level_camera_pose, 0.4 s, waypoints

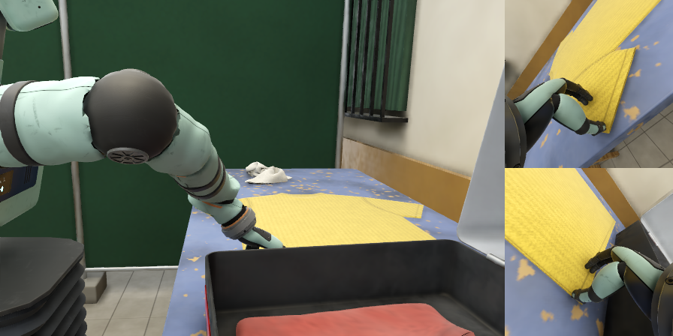R 32 338 645, 0 100 0, 100 0 9, 45, tips 13 11 105, 18 68 106, 4 68 105. L -137 335 1141, 0 100 0, -100 0 -9, 45, tips 13 -11 105, 18 -68 106, 4 -68 105. Base. Camera 352, 0 19 98, 100 -2 0
R508584411500600500600500509045t500500500i500500500m500500500 L466584535500600500400500491045t500500500i500500500m500500500 B500500500

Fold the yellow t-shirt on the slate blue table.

R508586411500600499600500509045 L466585535500600500400500491045 B499499500
